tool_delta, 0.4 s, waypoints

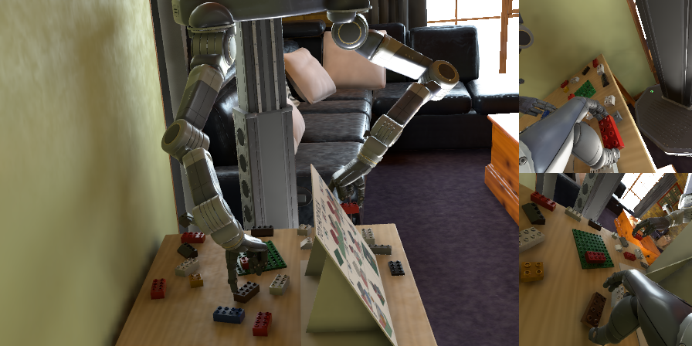R -89 730 1387, 1 100 0, 53 0 84, 76, tips 15 1 124, 24 92 125, 7 92 126, -10 40 66, -22 39 60. L 190 697 1717, 0 100 0, 100 0 7, 57, tips 15 -11 124, 23 -83 125, 6 -84 125, -9 -41 58, -21 -40 52. Base. Camera 777, -2 32 95, 100 8 0

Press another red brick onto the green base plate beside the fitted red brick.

R501499501500500500501t501500500i500501500m500500500r500500499l500500500 L490392481501500494485t503465492i499520497m500518496r499499499l500500500 B500500500
